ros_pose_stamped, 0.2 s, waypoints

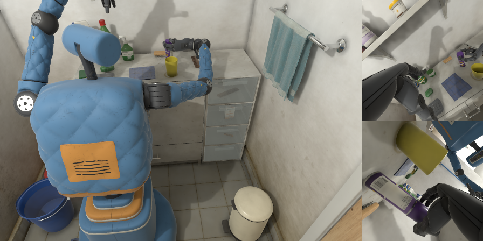R 725 -325 951, 82 58 0, -58 82 0, 54, tips 14 11 124, 27 82 125, 6 82 125, -13 42 58. L 526 -49 1215, -5 0 -100, -100 0 5, 96, tips 17 13 122, 29 -106 123, 6 -107 125, -18 -107 121. Camera -639 -290 1501, 75 -5 -66, -8 -100 -2
right_pose: {position: {x: 0.7253, y: -0.3247, z: 0.9510}, orientation: {x: -0.214, y: 0.673, z: 0.213, w: 0.676}}
right_gripper: {position: 0.0542}
right_thumb: {thumb_x: 0.0137, thumb_y: 0.0109, thumb_z: 0.1237}
right_index: {index_x: 0.0267, index_y: 0.0815, index_z: 0.1250}
right_middle: {middle_x: 0.0056, middle_y: 0.0817, middle_z: 0.1248}
right_ring: {ring_x: -0.0134, ring_y: 0.0421, ring_z: 0.0584}
left_pose: {position: {x: 0.5259, y: -0.0485, z: 1.2149}, orientation: {x: 0.707, y: -0.707, z: -0.017, w: 0.018}}
left_gripper: {position: 0.0960}
left_thumb: {thumb_x: 0.0169, thumb_y: 0.0126, thumb_z: 0.1220}
left_index: {index_x: 0.0291, index_y: -0.1060, index_z: 0.1235}
left_middle: {middle_x: 0.0056, middle_y: -0.1069, middle_z: 0.1246}
left_ring: {ring_x: -0.0180, ring_y: -0.1070, ring_z: 0.1210}

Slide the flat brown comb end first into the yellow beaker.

right_pose: {position: {x: 0.7083, y: -0.3398, z: 0.9662}, orientation: {x: -0.214, y: 0.673, z: 0.213, w: 0.675}}
right_gripper: {position: 0.0566}
right_thumb: {thumb_x: 0.0163, thumb_y: 0.0102, thumb_z: 0.1237}
right_index: {index_x: 0.0264, index_y: 0.0833, index_z: 0.1250}
right_middle: {middle_x: 0.0056, middle_y: 0.0843, middle_z: 0.1248}
right_ring: {ring_x: -0.0135, ring_y: 0.0401, ring_z: 0.0654}
left_pose: {position: {x: 0.5260, y: -0.0487, z: 1.2147}, orientation: {x: 0.707, y: -0.707, z: -0.017, w: 0.018}}
